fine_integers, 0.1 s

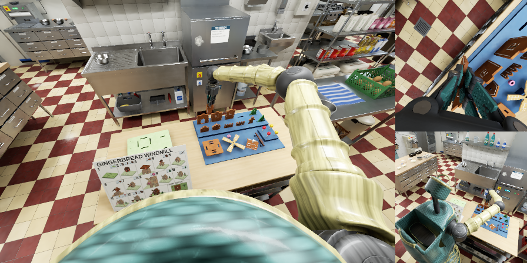R 961 -172 1004, 1 0 -100, -83 -56 0, 6. Base. Head -5 50. Camera 127 -7 1674, 64 -5 -77, -8 -100 0
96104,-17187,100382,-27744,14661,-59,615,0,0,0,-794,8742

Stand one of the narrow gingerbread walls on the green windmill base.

94753,-12068,100433,-28635,12829,-45,0,-1,0,-3,-789,8740
